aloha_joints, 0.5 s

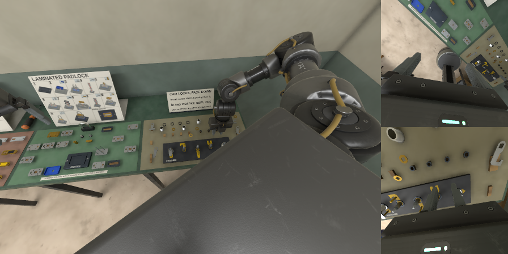R joints 76 61 -119 121 -56 -25 -7, 333 -386 77, 0 0 -100, -49 -87 0, 32. L joints 124 25 -121 96 -72 29 158, 549 228 406, 0 0 -100, 0 -100 0, 110. Torso joints 915. Head -36 58. Camera 106 -41 744, 43 -31 -85, -58 -81 0
[2.162, 0.431, -2.108, 1.677, -1.250, 0.501, 2.752, 1.00, 1.334, 1.066, -2.075, 2.109, -0.983, -0.444, -0.126, 0.29, 0.915, -0.624, 1.007]

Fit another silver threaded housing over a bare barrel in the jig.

[2.161, 0.431, -2.108, 1.678, -1.249, 0.500, 2.754, 1.00, 1.398, 0.874, -2.027, 1.748, -1.004, -0.207, -0.224, 0.29, 0.916, -0.622, 1.007]
